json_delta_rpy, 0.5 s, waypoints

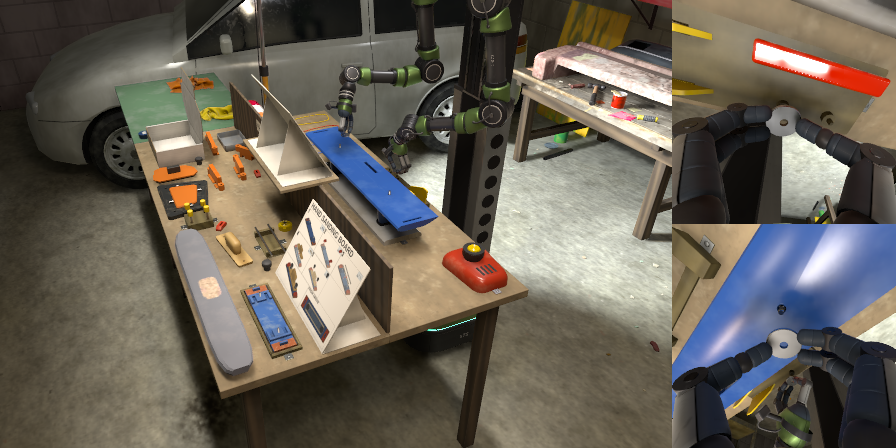R 402 -194 171, 2 5 -100, -64 -76 -5, 24, tips 0 -20 129, 12 21 130, -12 21 130. L 233 -49 34, 0 0 -100, 17 -99 0, 23, tips 0 20 128, 12 -20 130, -12 -21 130. Base. Camera 1306 1803 1154, -33 -77 -54, -92 40 -1

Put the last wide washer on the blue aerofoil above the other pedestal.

{"right": {"position": {"x": -0.5, "y": -0.4, "z": -20.8}, "grip": 0.07, "thumb": {"thumb_x": 0.0, "thumb_y": 4.9, "thumb_z": -2.1}, "index": {"index_x": 0.0, "index_y": -4.0, "index_z": -1.4}, "middle": {"middle_x": 0.0, "middle_y": -3.4, "middle_z": -1.4}}, "left": {"position": {"x": 16.1, "y": 49.2, "z": 21.0}, "rotation": {"roll": -1.2, "pitch": -0.7, "yaw": 0.0}, "grip": 0.07, "thumb": {"thumb_x": 0.0, "thumb_y": -2.3, "thumb_z": -1.3}, "index": {"index_x": 0.0, "index_y": 1.3, "index_z": -1.0}, "middle": {"middle_x": 0.0, "middle_y": 2.6, "middle_z": -0.9}}}
